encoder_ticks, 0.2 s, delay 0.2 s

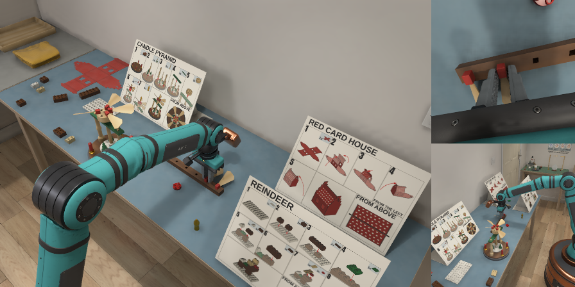R joints 10 18 97 0 65 7, 796 -128 36, 0 0 -100, 29 96 0, 17. Base. Camera -66 -524 1081, 68 29 -68, 40 -91 1
2161,2252,3149,2050,2789,2126,17,0,0,2048

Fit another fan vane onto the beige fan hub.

2161,2248,3141,2051,2800,2123,0,0,0,2048
